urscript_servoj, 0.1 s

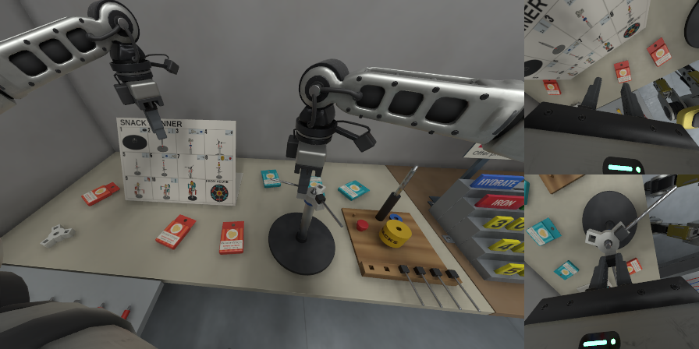R joints 100 7 -91 84 -80 92 162, 424 40 231, 0 0 -100, -100 -9 0, 15. L joints 112 71 -93 91 -82 108 -9, 419 421 302, 0 0 -100, -50 -87 0, 36. Torso joints 442. Base. Head 20 40. Camera 120 29 505, 72 26 -64, 34 -94 0
servoj([1.7453, 0.1164, -1.5798, 1.4671, -1.3954, 1.6014, 2.8295]) # right
rq_move(221) # right
servoj([1.9598, 1.2398, -1.6225, 1.5796, -1.4376, 1.8894, -0.1653]) # left
rq_move(172) # left
set_torso([0.442])
set_base([0.000, 0.000, 0.0000])
set_head([0.3477, 0.6996])

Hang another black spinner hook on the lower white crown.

servoj([1.7413, 0.1193, -1.5838, 1.4705, -1.4005, 1.5973, 2.8290]) # right
rq_move(255) # right
servoj([1.9598, 1.2388, -1.6225, 1.5792, -1.4375, 1.8897, -0.1646]) # left
